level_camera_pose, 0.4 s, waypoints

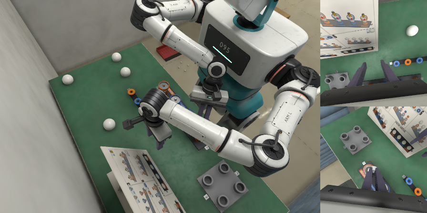R 175 720 365, -9 92 -37, -97 0 22, 11. L -10 700 290, 0 100 0, -54 0 84, 54. Base. Camera 848, 1 85 53, 100 -1 0
R544680341491592463403500522011 L497675323500600500446500584054 B500500500

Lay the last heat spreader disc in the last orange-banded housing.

R548681339493592462402501520000
